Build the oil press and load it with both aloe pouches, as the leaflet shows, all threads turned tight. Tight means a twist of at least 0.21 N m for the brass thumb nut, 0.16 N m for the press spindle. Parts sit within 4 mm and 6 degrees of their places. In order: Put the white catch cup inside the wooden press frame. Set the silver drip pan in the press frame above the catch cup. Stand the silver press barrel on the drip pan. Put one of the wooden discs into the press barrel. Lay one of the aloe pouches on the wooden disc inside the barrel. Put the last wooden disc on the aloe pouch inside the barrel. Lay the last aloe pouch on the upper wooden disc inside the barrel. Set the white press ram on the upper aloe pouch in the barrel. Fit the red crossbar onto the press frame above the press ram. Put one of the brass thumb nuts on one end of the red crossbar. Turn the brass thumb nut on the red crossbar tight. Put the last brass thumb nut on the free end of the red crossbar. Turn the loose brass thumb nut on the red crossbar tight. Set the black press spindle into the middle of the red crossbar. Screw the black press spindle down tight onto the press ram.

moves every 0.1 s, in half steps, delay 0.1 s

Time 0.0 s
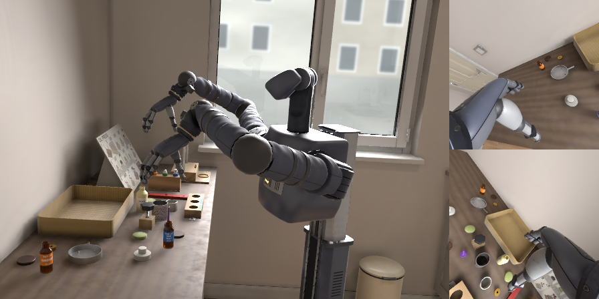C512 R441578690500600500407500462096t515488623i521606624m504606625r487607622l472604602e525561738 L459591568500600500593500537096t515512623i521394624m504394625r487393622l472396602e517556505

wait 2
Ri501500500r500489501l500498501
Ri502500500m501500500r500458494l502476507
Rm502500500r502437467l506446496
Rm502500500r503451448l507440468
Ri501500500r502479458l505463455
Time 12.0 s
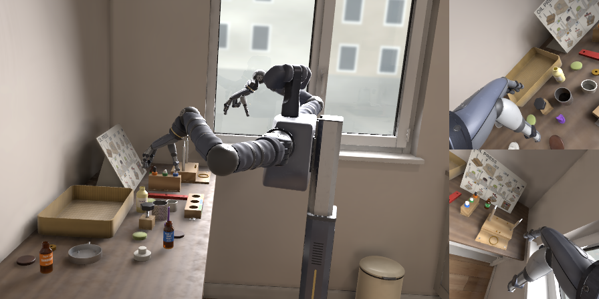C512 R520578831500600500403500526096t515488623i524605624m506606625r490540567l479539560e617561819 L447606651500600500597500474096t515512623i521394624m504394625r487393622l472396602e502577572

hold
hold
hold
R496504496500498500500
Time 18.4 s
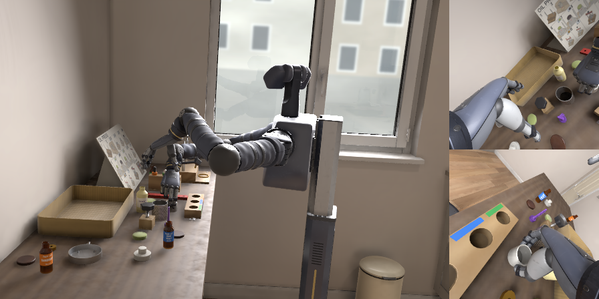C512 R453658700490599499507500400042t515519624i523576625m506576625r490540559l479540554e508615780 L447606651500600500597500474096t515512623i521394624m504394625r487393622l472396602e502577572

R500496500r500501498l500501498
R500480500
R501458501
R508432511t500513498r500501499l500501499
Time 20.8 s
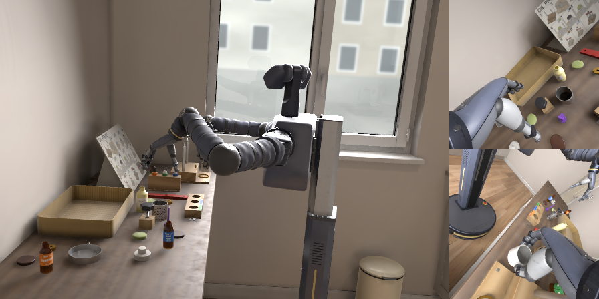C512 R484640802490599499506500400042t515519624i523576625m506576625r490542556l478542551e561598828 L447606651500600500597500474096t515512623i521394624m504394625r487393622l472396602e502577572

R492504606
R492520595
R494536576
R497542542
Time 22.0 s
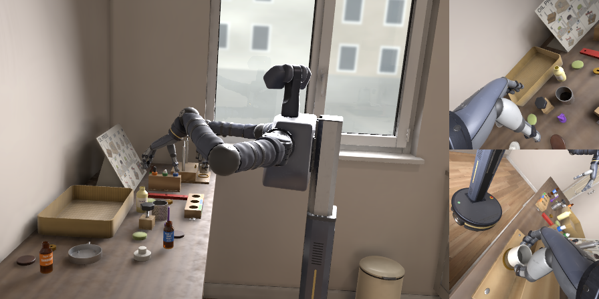C512 R482651824490599500506500400042t515519624i523576625m506576625r490542556l478542551e555602826 L447606651500600500597500474096t515512623i521394624m504394625r487393622l472396602e502577572

R497518500500500503500
R499516499
R501514499
hold
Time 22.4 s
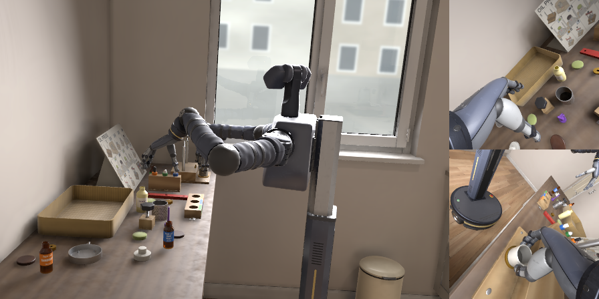C512 R481655824489599499506500400042t515519624i523576625m506576625r490542556l478542551e555603826 L447606651500600500597500474096t515512623i521394624m504394625r487393622l472396602e502577572

R500502500t501510498i500495499m500495499r500501500
Rt500503500i500498500m500498500
Rt500499500i500501500m500501500r500499500
Rt500498500i500502500m500502500r500499500
Rt500497500i500503500m500503500
Rt500496500i500504500m500504500
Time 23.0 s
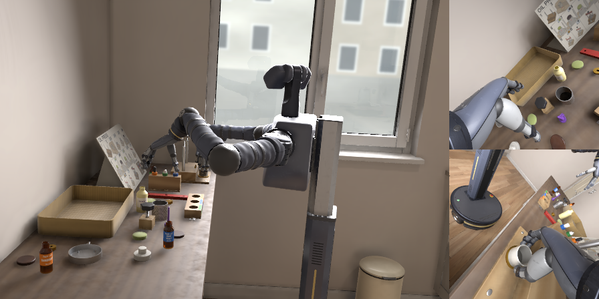C512 R481655824489599499506500400047t515516624i524578625m506578625r490542556l478542551e555603826 L447606651500600500597500474096t515512623i521394624m504394625r487393622l472396602e502577572

Rt500494500i500504500m500505500r500500503l501498502
Ri500503500r500499503l500499503
Rr500499507l501498505
Rl500499503
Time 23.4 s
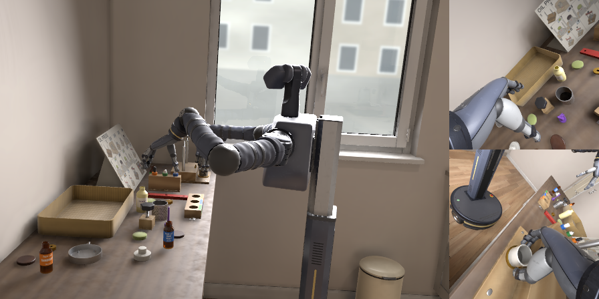C512 R481655824489599500506500400056t514511624i524582625m506583625r490541560l478540554e555603826 L447606651500600500597500474096t515512623i521394624m504394625r487393622l472396602e502577572

Ri500501500l501498503
Rr500500502l501499503
Rr500500502
Rr500500502
Rl500500501
R500498500 L499500499500498500500
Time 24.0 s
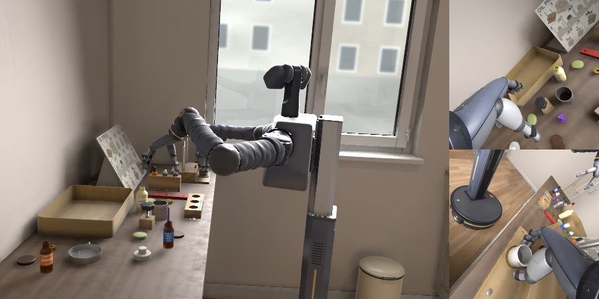C512 R481655824489599499506500400057t514511624i524583625m506583625r490540566l479539559e555603826 L447606651500600500597500474096t515512623i521394624m504394625r487393622l472396602e502577572

R500482500 L492504489500492500500
R500462500500502500500 L482510479500484500500
R501436496499508499500e508474509 L471518462500474500500
R501416490499514499500e517466511 L459526447500464500500
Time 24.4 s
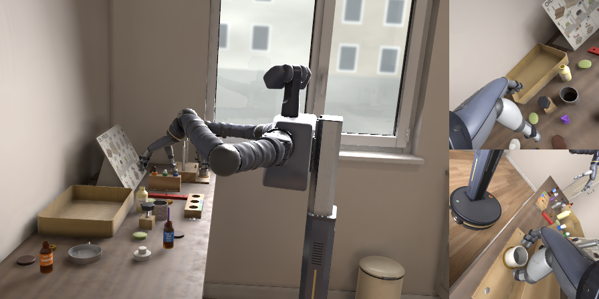C512 R481647824489599499504500400057t515511624i524583625m506583625r490540566l479539559e556600827 L443608646500600500599500486096t515512623i521394624m504394625r487393622l472396602e503577571

R502404479497532497500 L448532433500454500500
R503400469496548496500 L443536427500446500500
R503398466494556497500 L440536425499444501500
R503400463494558497500 L437538425499444501500
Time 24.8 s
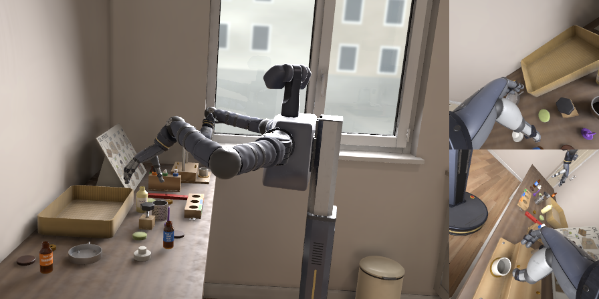C512 R482626818491600500472498404057t515511624i524583625m506583625r490540566l479539559e565593830 L431616631500600500597500524096t515512623i521394624m504394625r487393622l472396602e503579571

R503402463494560497500 L438538423500444500500
R502404462494564497500e524486504 L437536422499444501500e477502517
R503414460493566496500e534468506 L437536425499444501500e470500521
R505428459494568494500 L437536425499444501500
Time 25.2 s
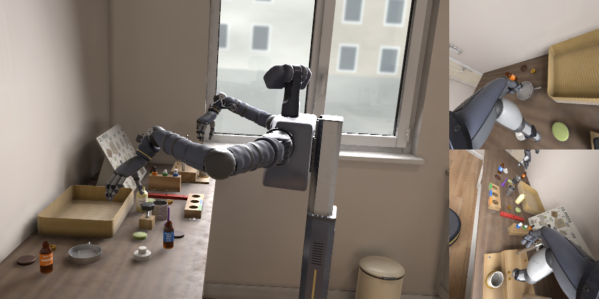C512 R482605810494600500432496427057t515511624i524583625m506583625r490540566l479539559e572587831 L417624614500600501578500562096t515512623i521394624m504394625r487393622l472396602e498580575

R505442459496570496500 L438538423499444501500
R503458458496570496500 L437538425500446500500
R503470458496570496500 L437538425500446500500
R503480458497570497500 L438538429499446501500
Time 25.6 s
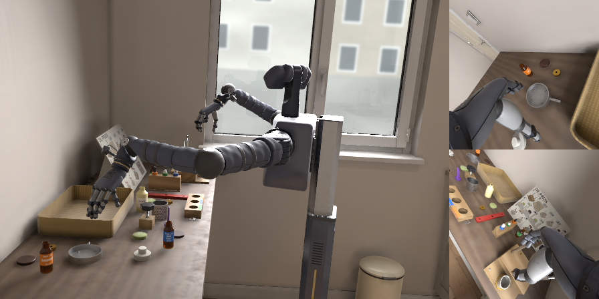C512 R484595801497600501404497472057t515511624i524583625m506583625r490540566l479539559e575583832 L404632597500600501546499589096t515512623i521394624m504394625r487393622l472396602e488583583

R503490458497570497500 L452550446499458501500
R503504460499566496500 L469560466499474501500e467516541
R503534469499552496500 L485554482499486501500
R502560479499536499500 L494538494
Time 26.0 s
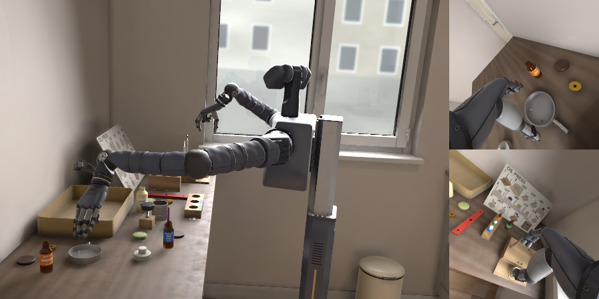C512 R484597792500600501402499518057t515511624i524583625m506583625r490540566l479539559e568583831 L396644588500600500525500597096t515512623i521394624m504394625r487393622l472396602e481587592

R501560490499518499500 L501520501
R503542497
R503522500
R500508500500500500500 L500500500
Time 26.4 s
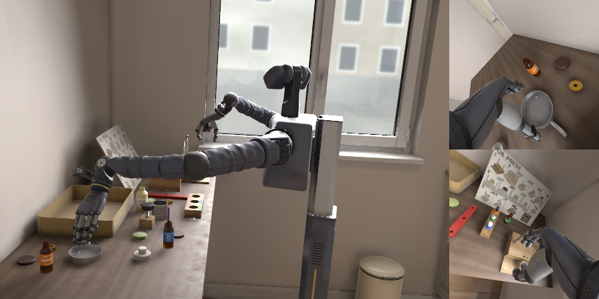C512 R485606791500600500403500526057t515511624i524583625m506583625r490540566l479539559e569585831 L396646588500600500525500597096t515512623i521394624m504394625r487393622l472396602e481588592

hold
hold
hold
Lt500503499i500496498m500498499
Lt500511495i500486493m500492496r500495498l500498499
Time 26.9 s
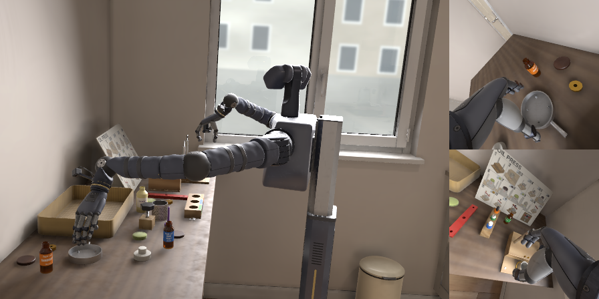C512 R485606791500600500404500526057t515511624i524583625m506583625r490540566l479539559e569585831 L396647588500600500525500597096t515512623i521394624m504394625r487393622l472396602e481588592

Lt500518489i500481488m500485491r500487492l499493495
Lt500519487i500481487m500485489r500484489l498485488
Lt502513488i500487488m500485488r500485489l498484485
Ll499489489
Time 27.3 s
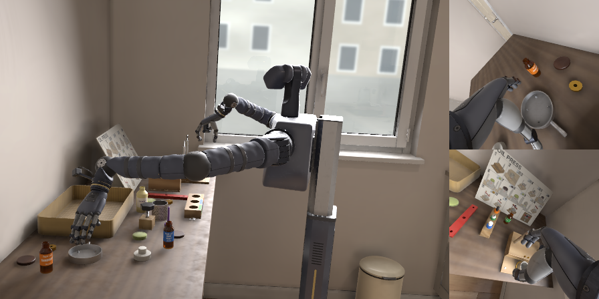C512 R484606791500600500404500526057t515511624i524583625m506583625r490540566l479539559e569585831 L396647588500600500525500597096t515532611i521375612m504378615r487379612l471385595e481588592

Lt500503496m500494495r500493494
Lt498501499l500497496
L500502500t498497504i500506505m500504504r500505504l501501501
L500512500t499496505r500505504
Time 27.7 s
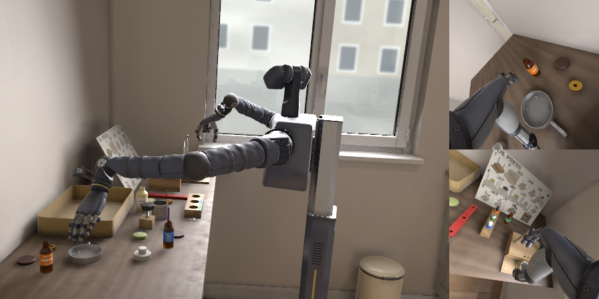C512 R484606791500600500404500526057t515511624i524583625m506583625r490540566l479539559e569585831 L396647588500600500525500597096t515536607i521370607m504370608r487370606l471380589e481588592

L500526503t500495505i500506505m500505505r500505504
L500536503t500495503m500504503r500502502l500499499
L500542500t500496502i500503501m500502500
L500542500t501500500i500501501m500502501
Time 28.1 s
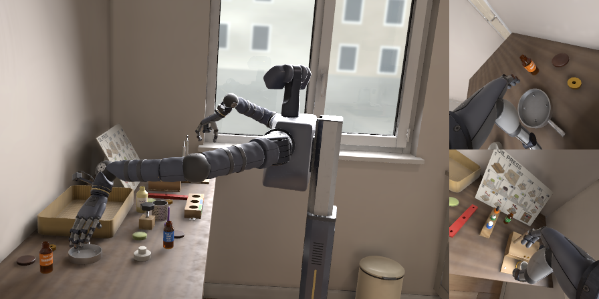C512 R484606791500600500404500526057t515511624i524583625m506583625r490540566l479539559e569585831 L396653588500600500525500597096t515530612i521377613m504376614r487376611l472382591e480591593

L501538501t500499500i500502501
L501532501t500494504i500505503m500503502
L500524500t500500501i500501500m500499500
L500514500t500497502i500502501m500501500
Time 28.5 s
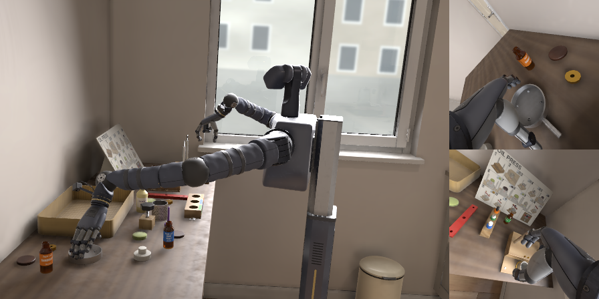C512 R484606791500600500404500526057t515511624i524583625m506583625r490540566l479539559e569585831 L396661588500600500525500597096t515526615i521381615m504379615r487377611l471381591e480594595

Lt500503498i500497498m500499499
Li500497499
Lt500498501i500501502m500503503r500505504l500504504
Lt500496503i500504503r500506504l500505505
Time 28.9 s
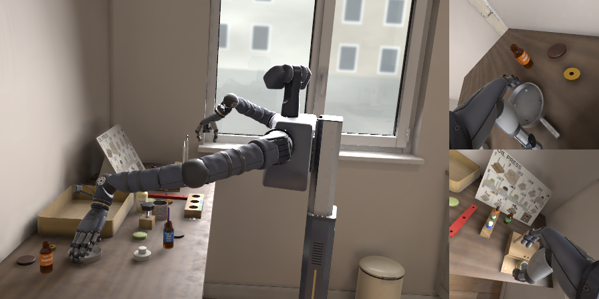C512 R485606791500600500404500526057t515511624i524583625m506583625r490540566l479539559e569585831 L396662588500600500525500597096t515527614i521379615m504378615r487378612l471382592e480595595

Lt500496503i500506504m500504504r500506504l500505505
Lt500497502i500506504m500505504r500506504l500505504
Lm500506503r500506503l500505504
Lt500498501i500506504m500506504r500506503l500504503
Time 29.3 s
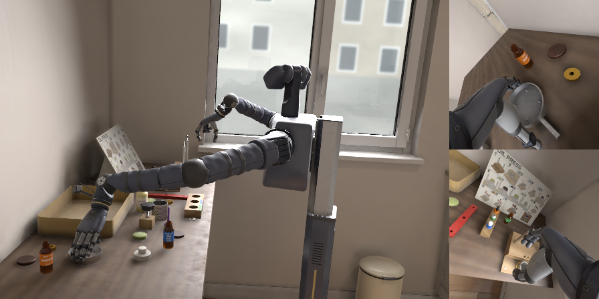C512 R484606791500600500404500526057t515511624i524583625m506583625r490540566l479539559e569585831 L396662588500600500525500597096t515522617i521386619m504385621r488386618l471389598e480595595

Lt500497501i500500499m500506503r500505503l501504503
Lt500496502i500499499m500505503r500504503l501507505
Lt500496502m500506502r500504502
Lt500496502m500501500r500506501
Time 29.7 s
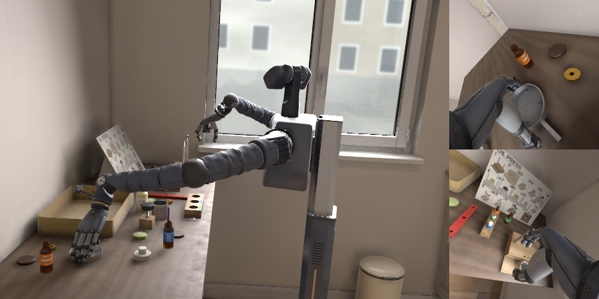C512 R484606791500600500404500526057t515511624i524583625m506583625r490540566l479539559e569585831 L396662588500600500525500597096t515518620i521386619m504391624r488392621l472397603e480595595

Lt500496503r500506500
Lt500496503r500505500
Lt500495502m500499500r500505500
Lt500494502r500505500
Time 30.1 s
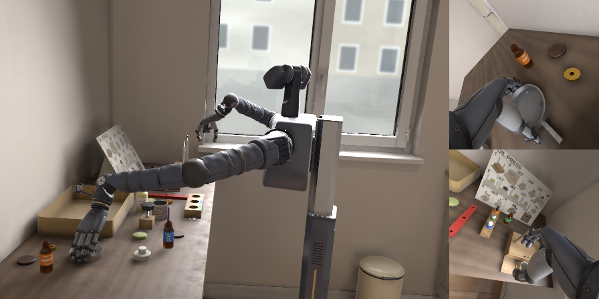C512 R484606791500600500404500526057t515511624i524583625m506583625r490540566l479539559e569585831 L396662588500600500525500597096t515514622i521386619m504391624r488399621l472398603e480595595

Lt500493502r500500501l500498499
Lt500492502i500503501m500502500r500493500l500497498
Lt500480504i500510504m500506501r500494500l500498499
Lt500468503i500516505m500509501l500501501
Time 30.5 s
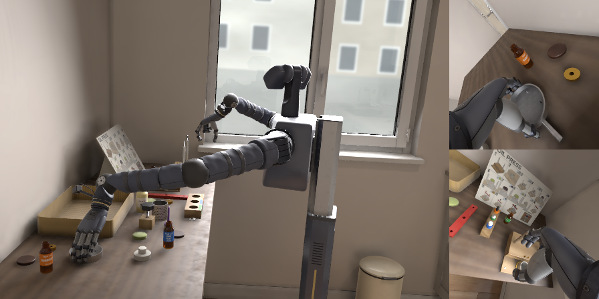C512 R485606791500600500404500526057t515511624i524583625m506583625r490540566l479539559e569585831 L396662588500600500525500597096t515505625i521389621m504391624r488395622l473397603e480595595

Lt501465502i500516505m500512502r500502501l499499500
Li499517504m500514502r500505501l500501501
Li499518505
L501502499499500499500m501515502
Ll500499500
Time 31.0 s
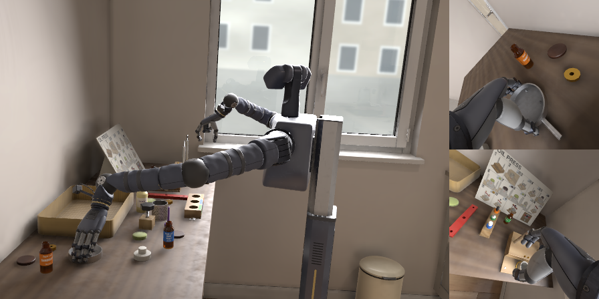C512 R485606791500600500404500526057t515511624i524583625m506583625r490540566l479539559e569585831 L396662588500600500525500597096t516504625i521389621m504391624r487396622l472398603e480594595

L500498500
L500486500t500466501r501501500l500501501
L500466500t499466501l500499499
L500438500
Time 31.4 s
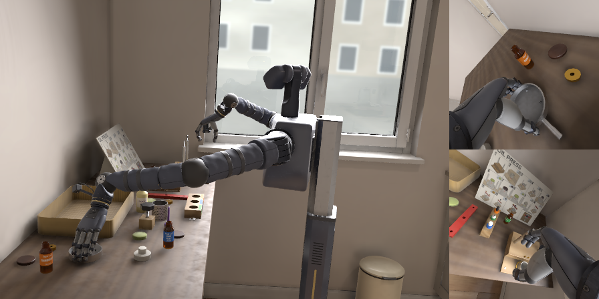C512 R484606791500600500404500526057t515511624i524583625m506583625r490540566l479539559e569585831 L396658588500600500525500597096t516503626i521389621m504391624r487396622l472398604e480593594

L500416500e503462489
L500404500r500502501l500497498e501458490
L501402501e504458490
L501408501r501504501
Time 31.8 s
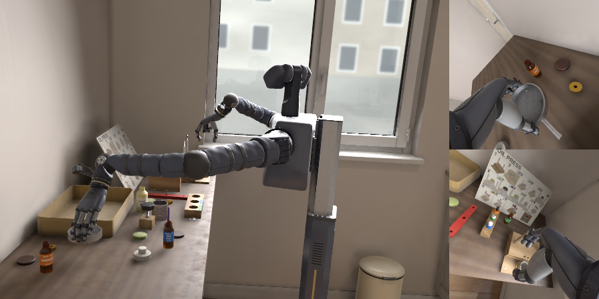C512 R485607791500600500404500526057t515511624i524583625m506583625r490540566l479539559e569585831 L396639588500600500525500597096t515503626i521389621m504391624r487396622l472395601e481585592

L500416500
L500436500
L500458500
L500480500
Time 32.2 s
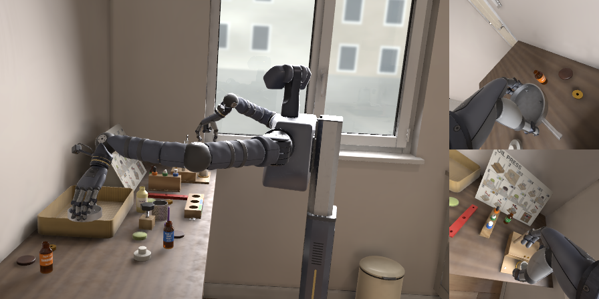C512 R485606791500600500404500526057t515511624i524583625m506583625r490540566l479539559e569585831 L396625588500600500525500597096t515503626i521389621m504391624r487396622l472395601e481580592

hold
hold
hold
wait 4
L501498501 B500500496
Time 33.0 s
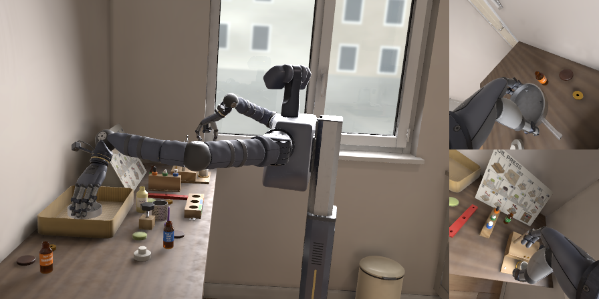C512 R484606791500600500404500526057t515511624i524583625m506583625r490540566l479539559e569585831 L396624588500600500525500597096t515503626i521389621m504391624r487396622l472395601e481580592

B500500487
B500500472
R503500503 L500498506 B500500458
L499496507 B500500446
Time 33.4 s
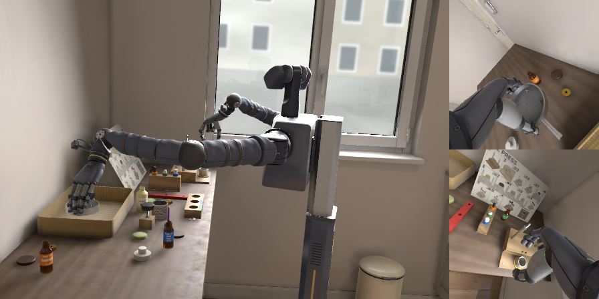C512 R492606797500600501406500533057t515511624i524583625m506583625r490540566l479539559e579585832 L389625602500600500532500595096t515503626i521389621m504391624r487396622l472395601e474580599

R504500504 L500496506 B500500438
R503500503 L500498503 B500500432
L501498501t499468501m501515502 B500500428
L501498501500502500500 B500500427
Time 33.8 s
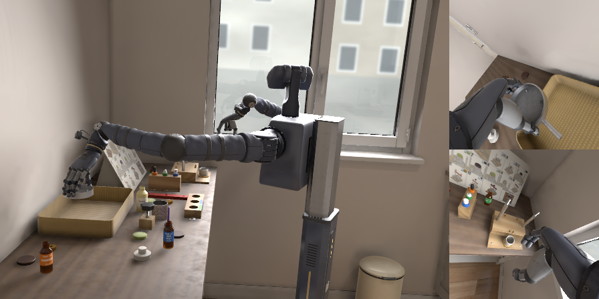C512 R516606813500600500414500552057t515511624i524583625m506583625r490540566l479539559e608585829 L375624643500600500551500586096t515503626i521389621m504391624r487396622l472395601e457580623

B500500430
B500500436
B500500444
B500500455
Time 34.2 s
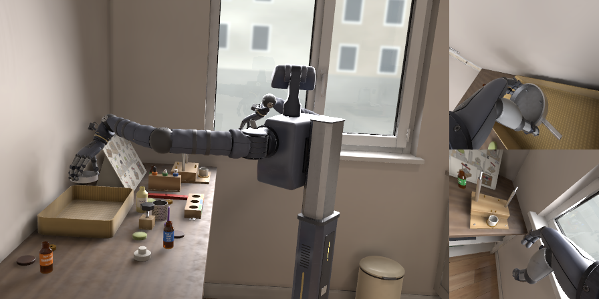C512 R542606824500600500426500568057t515511624i524583625m506583625r490540566l479539559e635585820 L370624685500600499567500574096t515503625i521389621m504391624r488396622l472395601e447580649

L499500496 B500500467
L500500494 B500500481
R497498497 L500500494
L500498494
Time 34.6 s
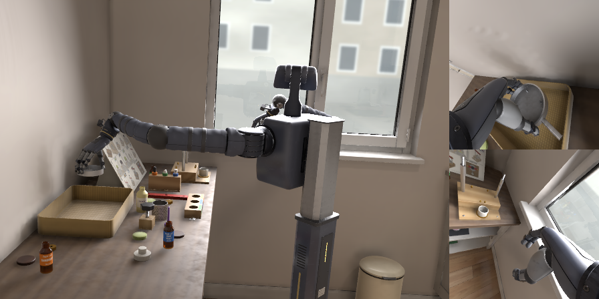C512 R551606826500600500431500573057t515511624i524583625m506583625r490540566l479539559e644585816 L370624699500600499572500569096t515503625i521389621m504391624r488396622l472395601e444580657

hold
R500500500
L501498501500498500500
hold
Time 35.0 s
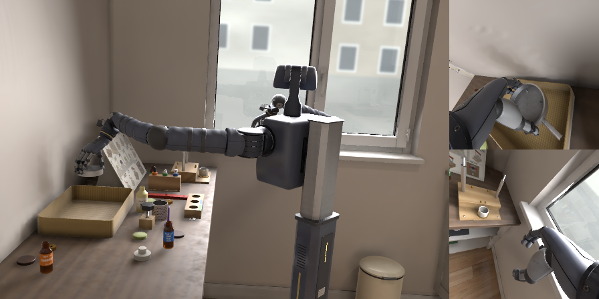C512 R550606825500600500431500572057t515511624i524583625m506583625r490540566l479539559e643585816 L370624698500600500572500570096t515503625i521389621m504391624r488396622l472395601e444580657

Lt500468501i498517504
hold
hold
hold
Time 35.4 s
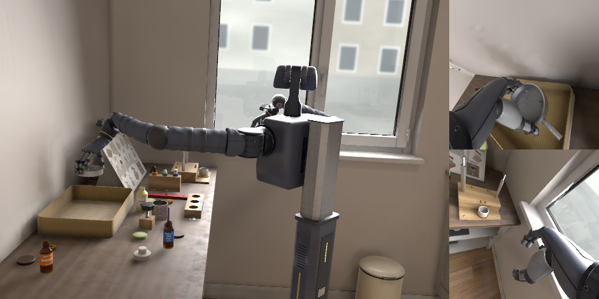C512 R550606825500600500431500572057t515511624i524583625m506583625r490540566l479539559e643585816 L370624698500600500571500570096t515503625i521390621m504391624r488396622l472395601e444580657

L514492511500504500500
L531486526500508500500
L552480541500514500500
L566474556500520500500
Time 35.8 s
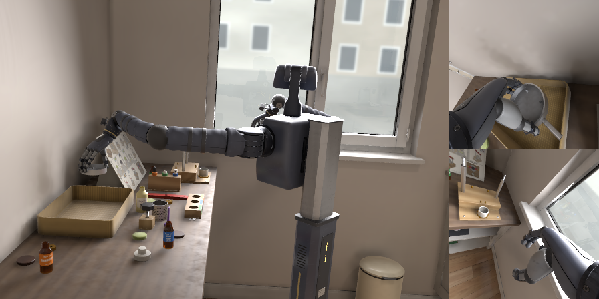C512 R550606825500600500431500572057t515511624i524583625m506583625r490540566l479539559e643585816 L376622703500600500575500566096t515503625i521390621m504391624r488396622l472395601e444579655

L577468564500522500500
L582466568500524500500e500484506
L583468570500524500500e500480511
L582468571501524499500
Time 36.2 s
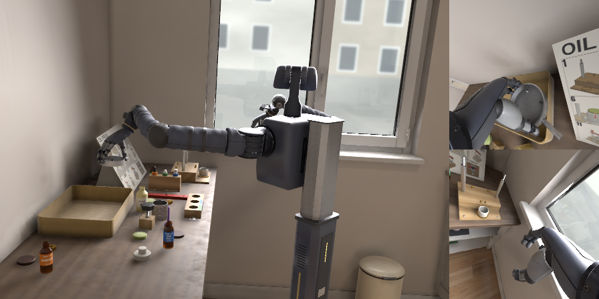C512 R550606825500600500431500572057t515511624i524583625m506583625r490540566l479539559e643586817 L393616718499600499586501551096t515503625i521390621m504391624r488396622l472395601e444577656

L582468571501524499500
L582468571499524499500
L577468576499524499500e501478544
L574468578501524499500e504462550
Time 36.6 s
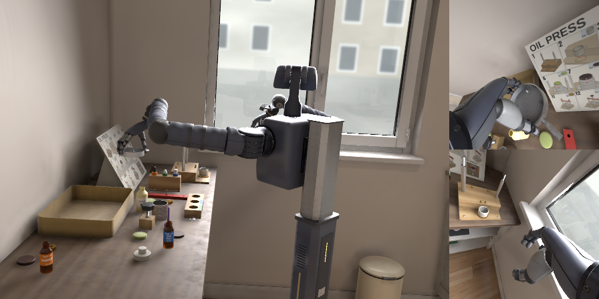C512 R550606825500600500431500572057t515511624i524583625m506583625r490540566l479539559e643586816 L411609734500600499594501535096t515503625i521390621m504391624r488396622l472395601e444574663

L572466581501524499500e508452551
L567466583500524500500e512452558
L564468585500526500500e517456562
L562468588500526500500e521458567
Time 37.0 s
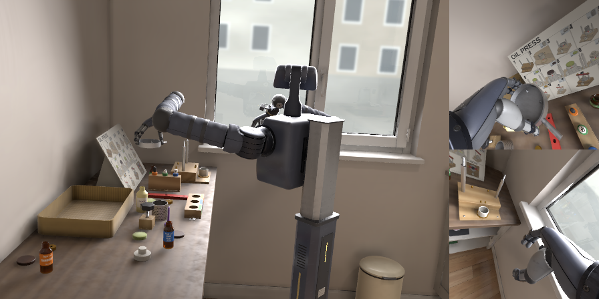C512 R550606825500600500431500572057t515511624i524583625m506583625r490540566l479539559e643585816 L426602752500600499599500517096t515503625i521390621m504391624r488396622l472395601e447564676

L557466590501524499500e524466569
L554466592501524499500e526476572
L550468594500524500500e531482574
L546468595500524500500e536484577
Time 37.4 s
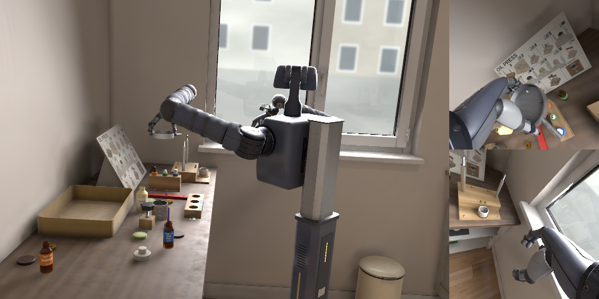C512 R550606825500600500431500572057t515511624i524583625m506583625r490540566l479539559e643585816 L438595772500600499600500498096t515503625i521390621m504391624r488396622l472395601e453557692

L543468598501524501500e540486575
L542470599501524501500e548488577
L540476601503524500500e552492578
L539488602503524500500e557500578
